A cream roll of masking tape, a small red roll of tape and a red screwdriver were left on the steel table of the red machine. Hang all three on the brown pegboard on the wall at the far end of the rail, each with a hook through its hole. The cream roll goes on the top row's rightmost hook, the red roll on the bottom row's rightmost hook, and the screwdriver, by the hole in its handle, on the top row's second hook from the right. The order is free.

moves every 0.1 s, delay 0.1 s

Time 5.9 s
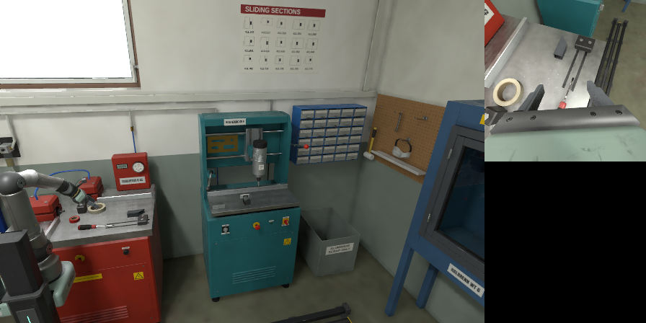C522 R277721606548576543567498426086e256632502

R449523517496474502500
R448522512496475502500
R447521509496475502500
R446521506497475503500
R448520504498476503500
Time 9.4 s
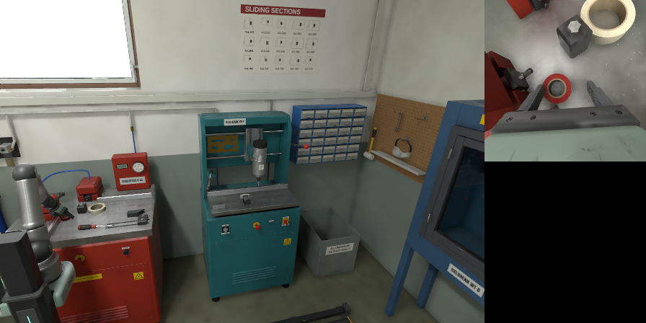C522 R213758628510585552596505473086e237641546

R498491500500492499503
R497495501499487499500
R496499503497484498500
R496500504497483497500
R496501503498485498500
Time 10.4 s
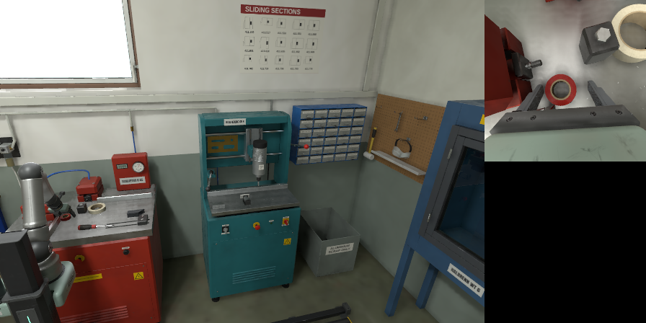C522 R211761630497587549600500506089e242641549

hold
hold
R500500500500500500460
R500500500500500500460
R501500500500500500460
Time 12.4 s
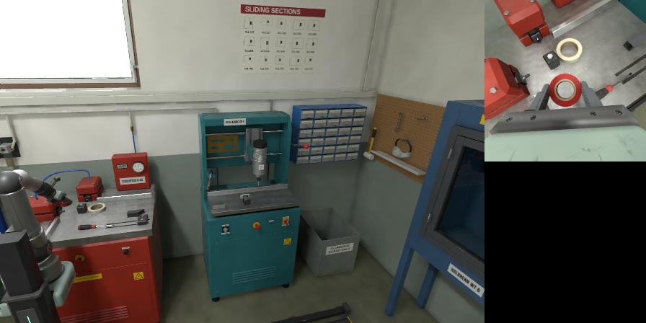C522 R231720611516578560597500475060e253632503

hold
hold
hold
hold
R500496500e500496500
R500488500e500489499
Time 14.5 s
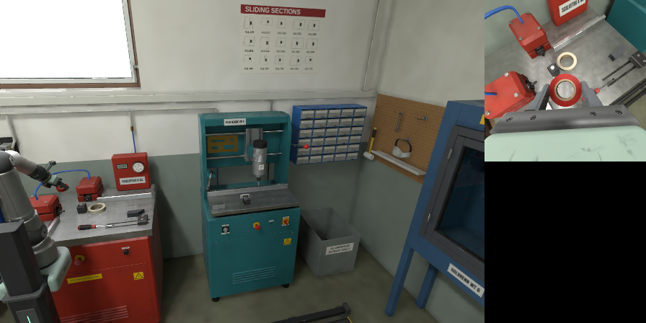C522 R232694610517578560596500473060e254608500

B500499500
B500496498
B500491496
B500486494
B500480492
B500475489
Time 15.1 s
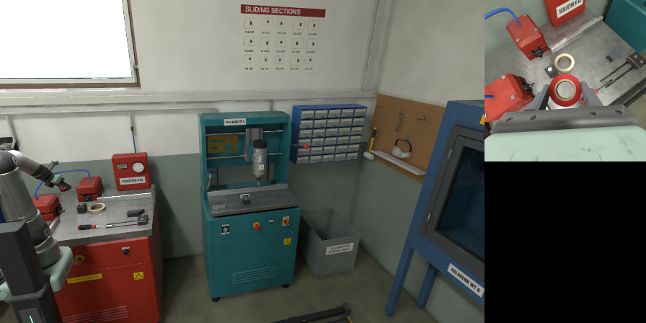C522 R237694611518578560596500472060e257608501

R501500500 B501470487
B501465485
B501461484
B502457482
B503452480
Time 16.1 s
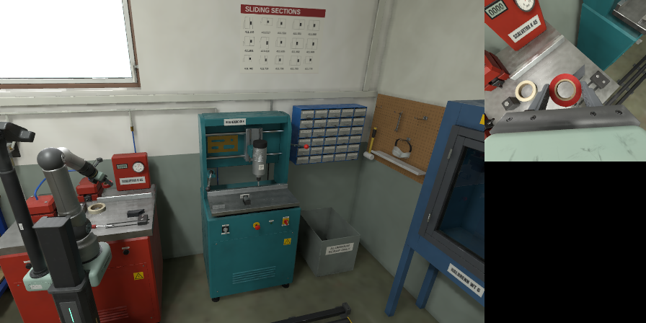C522 R298694625526578557591500459060e303608513

B511434473
B513432472
B515431471
B517431471
B518430471
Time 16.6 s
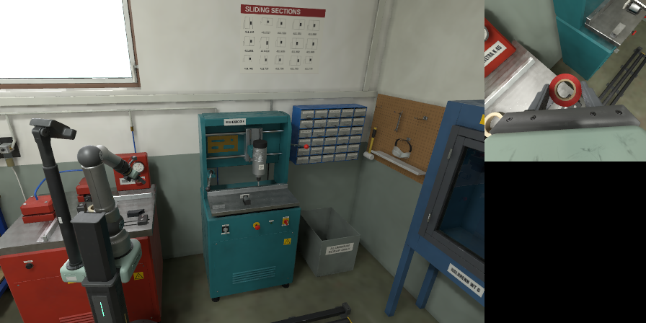C522 R347694635532578554586500449060e340608523

B519431470
B522432470
B523433471
B523435472
B525437472
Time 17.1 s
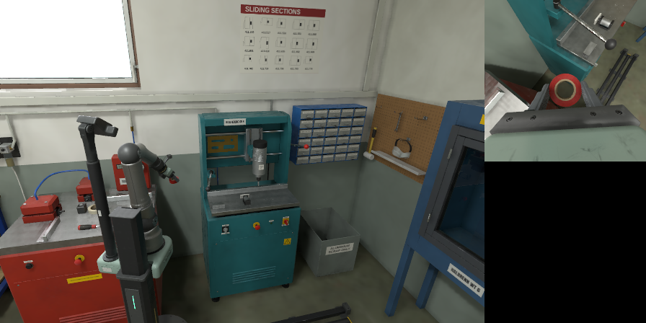C522 R404694644538578549579500439060e387608535

B525439473
B525442474
B526446475
B525450476
B524453478
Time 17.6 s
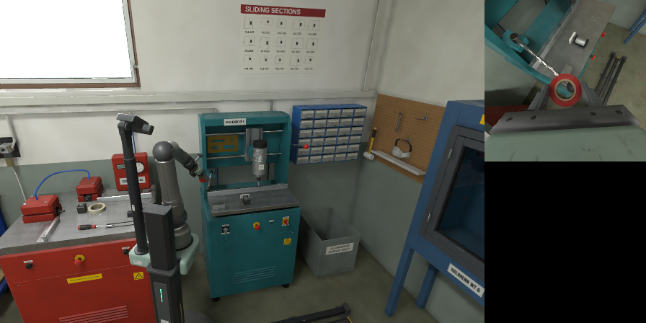C522 R446694650543578546573500432060e415608542

B523457480
B522461481
B521465483
B519469485
B516473487
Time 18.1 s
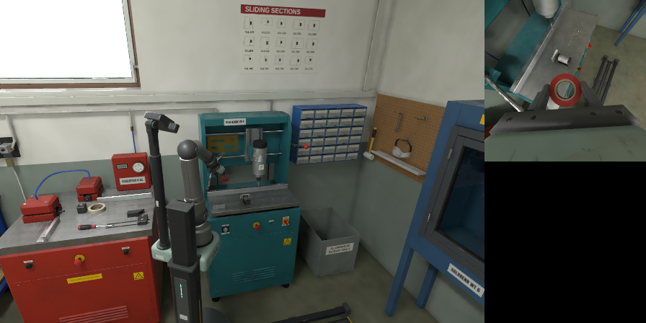C522 R481694654546578542567500426060e441608549

B514478489
B512482491
B509486493
B506491495
B503496497
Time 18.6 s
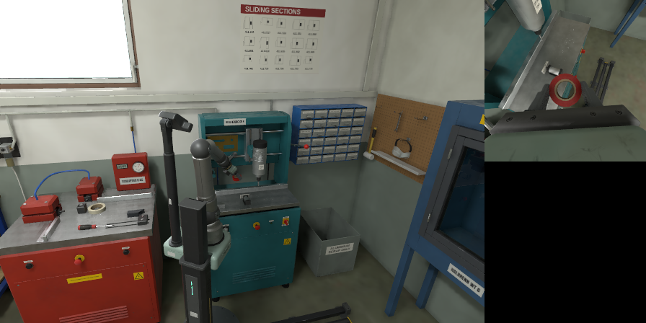C522 R499694656548578540564500423060e454608553

B502498499
B502496498
B505492496
B509487493
B512483491
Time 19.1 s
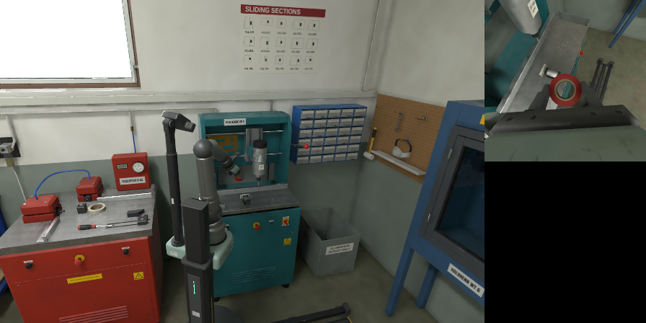C522 R503694656549578540563500423060e458608554

B515479489
B518475487
B521471485
B524468483
B527465482
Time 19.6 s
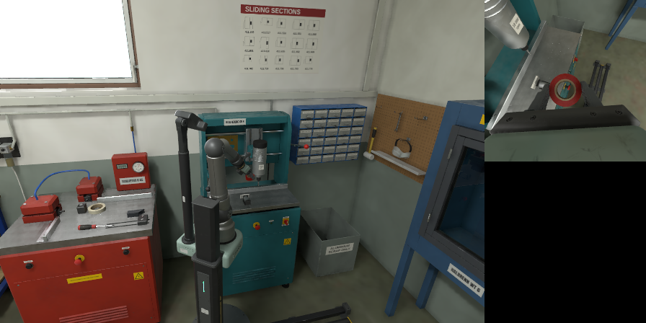C522 R522694658550578537560500420060e473608557

B529462480
B533460478
B536457476
B539455475
B542454474
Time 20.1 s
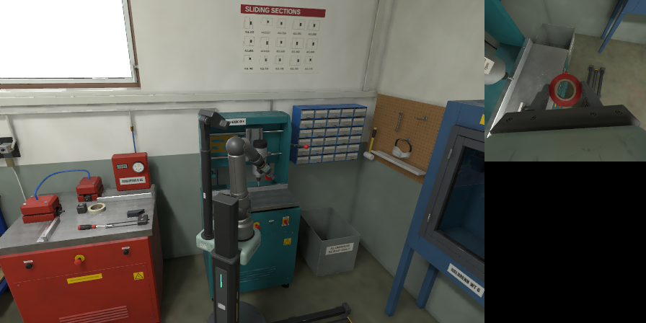C522 R557694661553578533553500415060e500608564

B544453473
B547452472
B549452472
B551452471
B553453471
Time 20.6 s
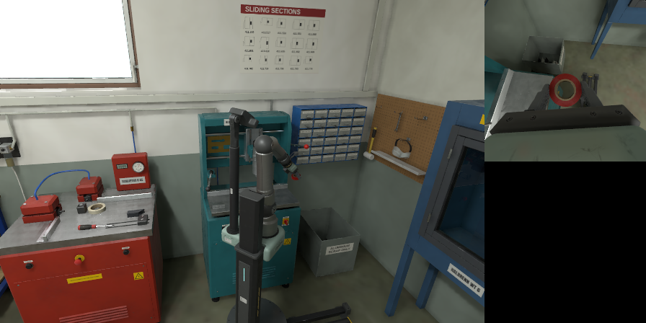C522 R603694663556578527544500410060e536608574

B555453470
B555454470
B557456470
B557458471
R500500501500501499500 B557460471
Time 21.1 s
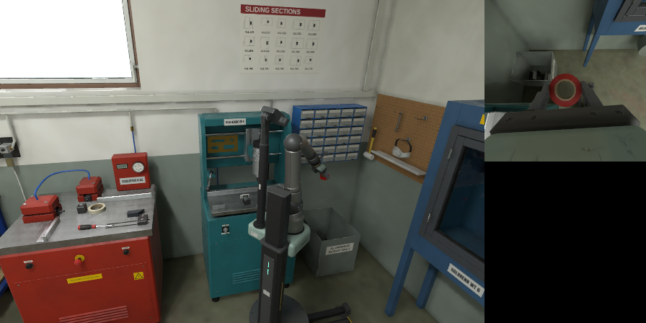C522 R653694665559578521533500406060e575608584

B557463472
R499500500500500500500 B555464473
R500500499 B554466473
B553470474
B550473476
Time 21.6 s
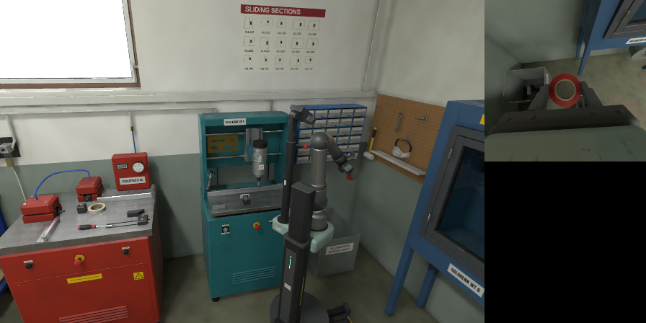C522 R703694665562578513521500402060e619608595

B548475477
B545477479
B542480480
B538483482
B534485484
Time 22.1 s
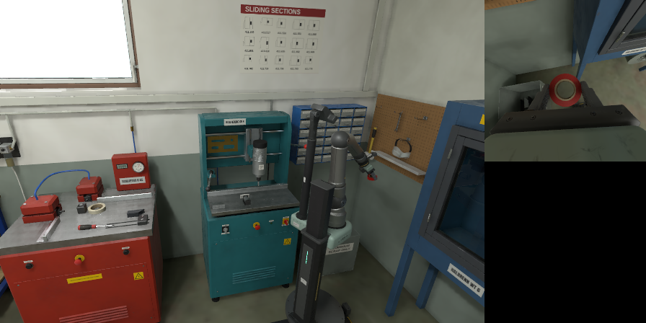C522 R733694665562578508513500401060e641608601

B530487486
B526489488
B522491490
B517493492
B512496494
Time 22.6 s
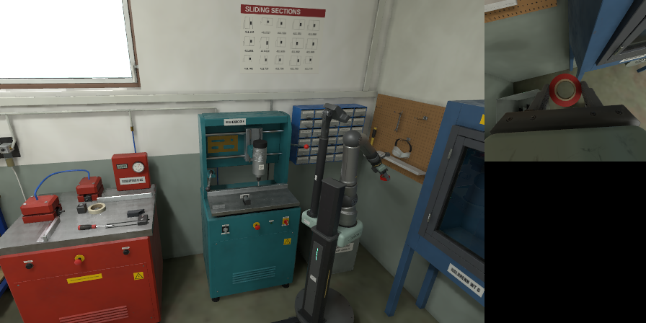C522 R754694664563578505508500400060e659608605

B508498496
hold
hold
hold
hold
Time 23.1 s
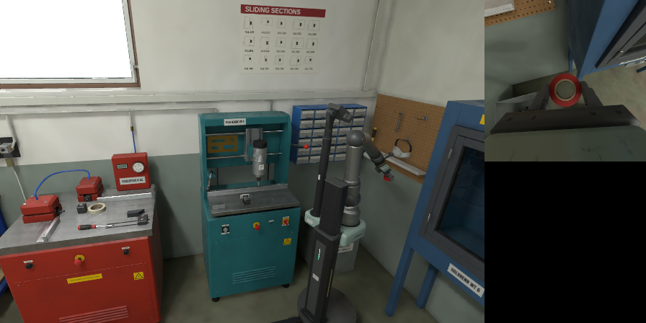C522 R758694664563578504507500400060e662608606

hold
hold
R506500498498502499500
R514501495496503497500
R525502492493506495500
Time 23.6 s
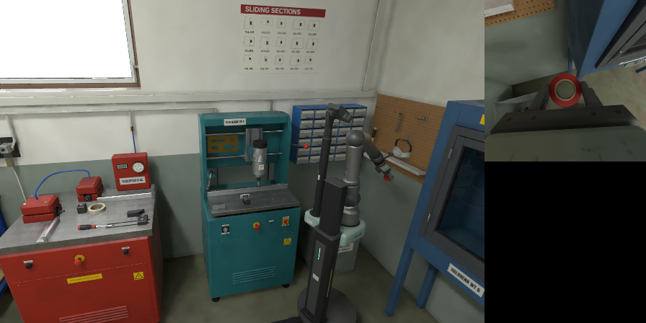C522 R759694664563577503506499400060e663608607

R534500491491508492500
R542499491490509489500
R546497493490508486500
R548494498492507483500
R549491502494506480500
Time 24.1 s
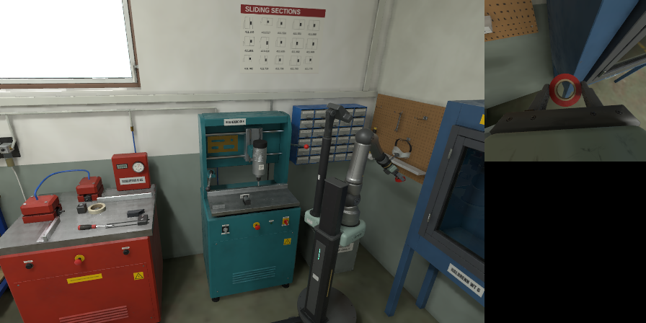C522 R779694659574564481490483402060e681608616

R548490507497504478500
R548490513499501477500
R546490519501498476500
R543490524504496475500
R538491529507493475500
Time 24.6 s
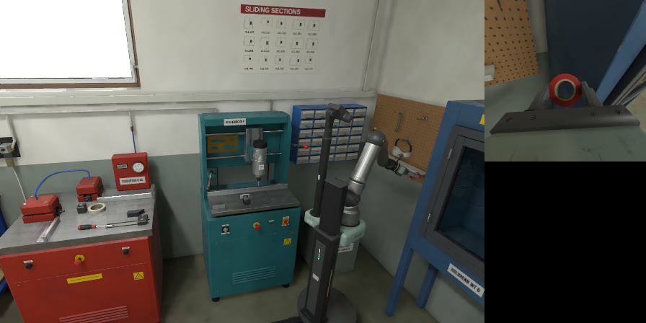C522 R806689665592529474477486404060e705615628

R534493534509490475500
R528496537511487475500
R523499539512485477500e535529517
R516501538513483480500
R510502533512484483500
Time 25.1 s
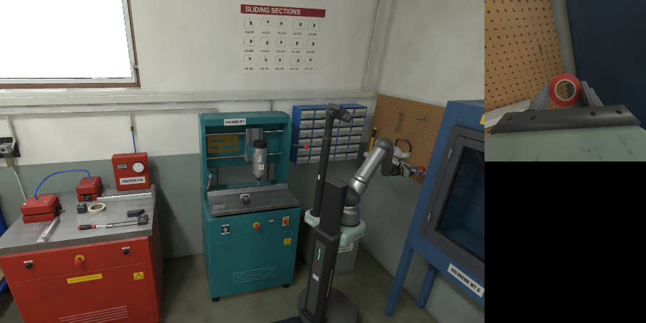C522 R823686684599487494496512401060e724629639

R504502525509487487500
R502503516506491492500
R501501507
R500500502501499499500
hold
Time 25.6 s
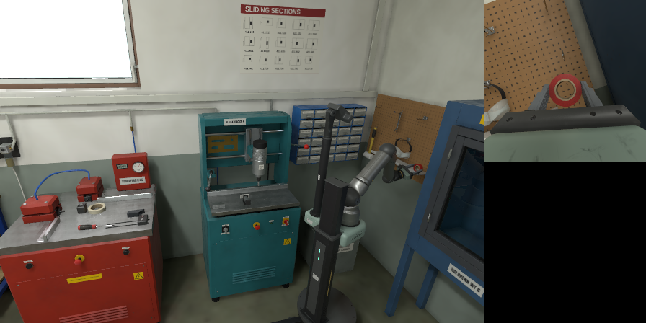C522 R826687696594467511520526405060e733639644

hold
hold
R506494500501500500500
R513488499503500500500
R521480499506501500500
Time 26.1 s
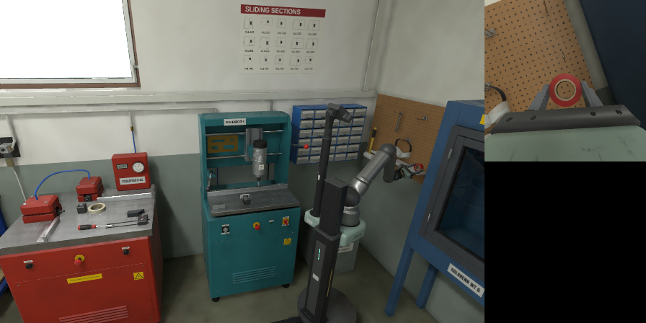C522 R829685696594466510520528406060e733639644

R528473499508501499500
R532470499508501499500
R533470498508501499500
R532469499509501499500
R531470499509500499500e510508496
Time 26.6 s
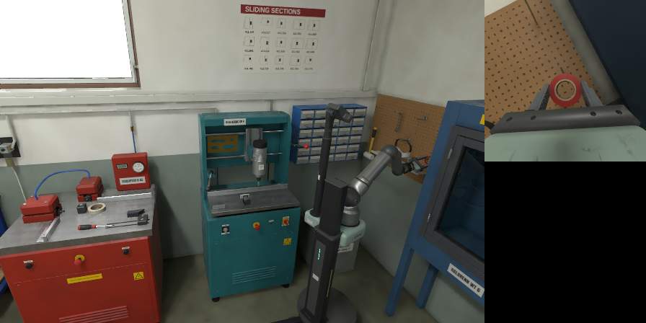C522 R845670695593464503519541411060e735640642

R531475500507500499500
R531481501505500499500
R529490505503500499500
R527497506
R521503506
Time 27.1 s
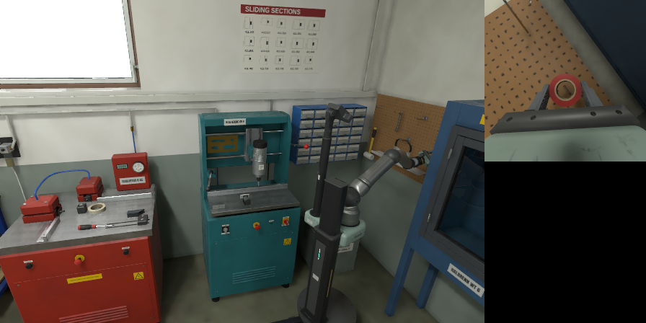C522 R862660697593462498519550416060e742648643

R514508504
R508511502
R504513501
R501510501
R500507500
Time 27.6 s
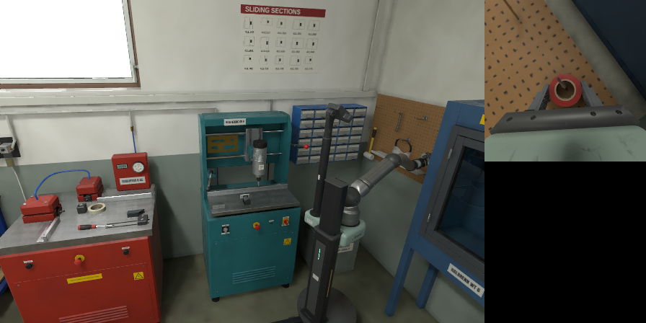C522 R867665698593462499519550416060e746656646

R500504500
hold
hold
R500500500500500501517
hold
R500500500500500500500
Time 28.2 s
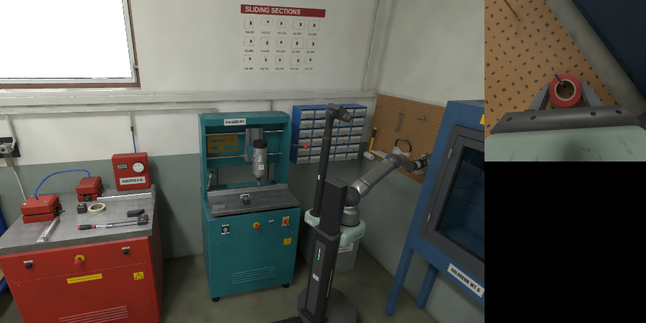C522 R867666698593463499519550416077e746657647

hold
R498500499
R492500498
R483501496e494485493
R472503493e489477490
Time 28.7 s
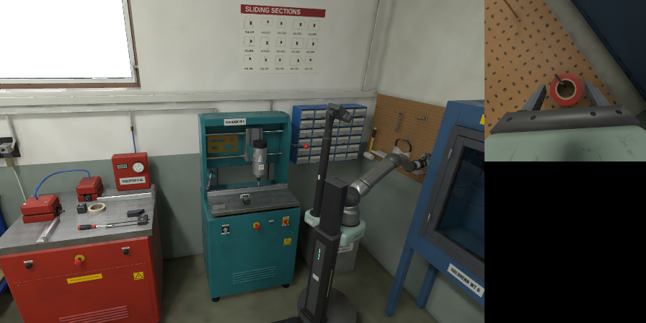C522 R866666698593463499519550416077e745655646

R464503492497502503500e482470491
R460503493493506508500
R459502492489508513500
R459500490486510517500
R457500487485510520500
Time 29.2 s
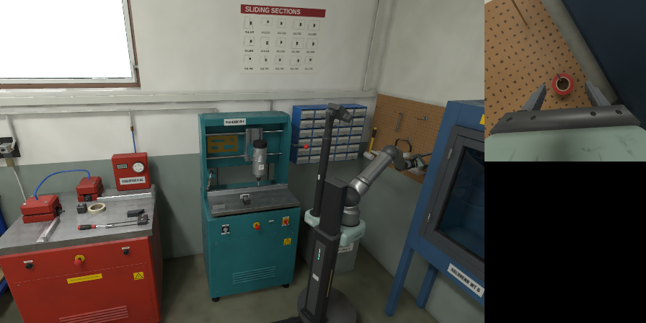C522 R844668693597476494505540408077e730634640

R453503484485509523500
R451506481486507523480
R450508479488505523500e461472478
R449511478490503523476
R449514477492501523500
